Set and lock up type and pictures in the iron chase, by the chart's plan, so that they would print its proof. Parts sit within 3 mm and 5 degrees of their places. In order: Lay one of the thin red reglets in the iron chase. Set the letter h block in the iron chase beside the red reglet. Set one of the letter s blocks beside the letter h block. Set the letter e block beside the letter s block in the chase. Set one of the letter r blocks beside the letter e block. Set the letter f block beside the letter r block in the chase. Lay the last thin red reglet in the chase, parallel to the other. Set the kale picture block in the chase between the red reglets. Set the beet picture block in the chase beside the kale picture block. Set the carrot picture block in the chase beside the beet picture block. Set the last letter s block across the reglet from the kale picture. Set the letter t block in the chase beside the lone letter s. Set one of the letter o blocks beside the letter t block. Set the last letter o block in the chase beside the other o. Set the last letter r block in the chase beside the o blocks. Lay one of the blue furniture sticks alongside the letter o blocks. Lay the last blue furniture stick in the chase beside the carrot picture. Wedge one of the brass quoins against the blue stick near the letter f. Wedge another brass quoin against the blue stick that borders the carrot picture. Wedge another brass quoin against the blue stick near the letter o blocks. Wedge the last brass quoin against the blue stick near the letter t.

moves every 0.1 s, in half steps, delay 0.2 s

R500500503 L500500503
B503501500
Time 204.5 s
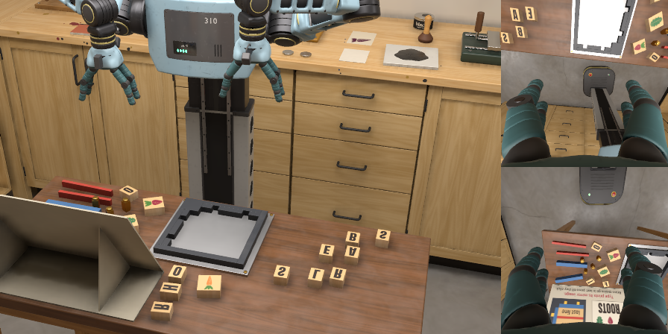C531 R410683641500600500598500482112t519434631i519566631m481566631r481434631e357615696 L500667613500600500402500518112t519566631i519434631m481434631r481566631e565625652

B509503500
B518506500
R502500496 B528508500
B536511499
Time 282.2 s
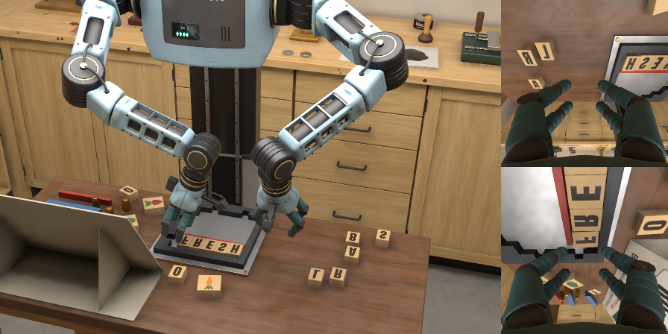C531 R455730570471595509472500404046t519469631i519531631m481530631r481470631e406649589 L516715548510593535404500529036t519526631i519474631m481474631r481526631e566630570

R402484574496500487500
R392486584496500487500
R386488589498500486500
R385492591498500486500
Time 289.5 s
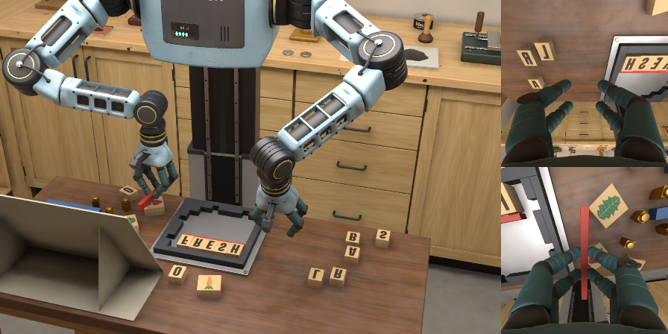C531 R450727597499600501423499564005t519490631i519511631m481510631r481489630e376662614 L516715548511593535404500529036t519526631i519474631m481474631r481526631e566630570

R619520458497620500500
R612522462497614500500
R599520465497604500500e608532498
R580516472496584498500e584512490
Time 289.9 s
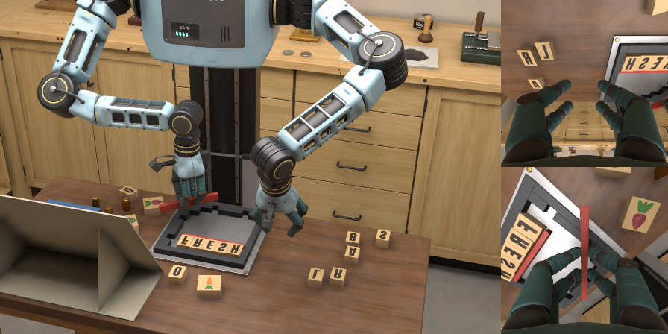C531 R468730591499600501474499597005t519490631i519511631m481510631r481489630e397672611 L516715548510593535404500529036t519526631i519474631m481474631r481526631e566630570

R559512481496564498500e560500485
R537508487496540498500
hold
R504502499499508499500
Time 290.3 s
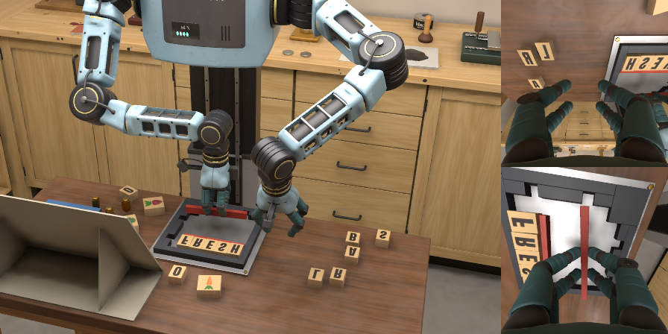C531 R482733586499600501524499597005t519490631i519511631m481510631r481489630e410674610 L516715548510593535404500529036t519526631i519474631m481474631r481526631e566630570

hold
hold
hold
hold
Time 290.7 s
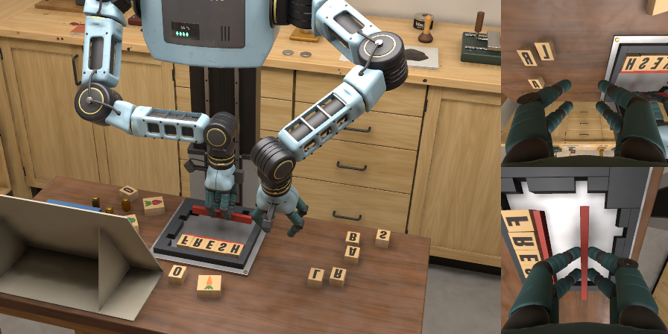C531 R483733585500600500527500596005t519490631i519511631m481510631r481489630e410674610 L516715548510593535404500529036t519526631i519474631m481474631r481526631e566630570

hold
R496500501
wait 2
R497498503
hold
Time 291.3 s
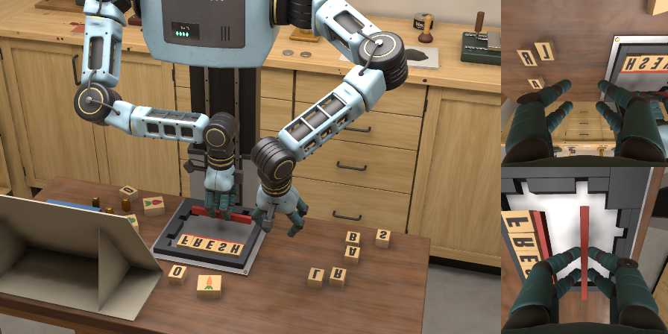C531 R483733585500600500527500596005t519490631i519511631m481510631r481489630e410674610 L516715548510593535404500529036t519526631i519474631m481474631r481526631e566630570

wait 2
R500510503499498499500
R500522503497496500500
R500536503
R500542503
R499536501
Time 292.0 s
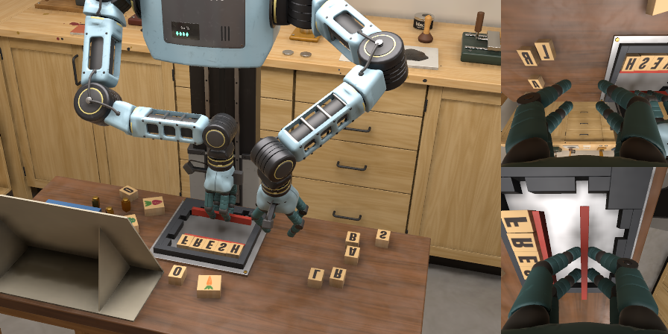C531 R483735585500600500526500597005t519490631i519511631m481510631r481489630e410674610 L516715548510593535404500529036t519526631i519474631m481474631r481526631e566630570

R501522501
R504510502
R504504502
hold
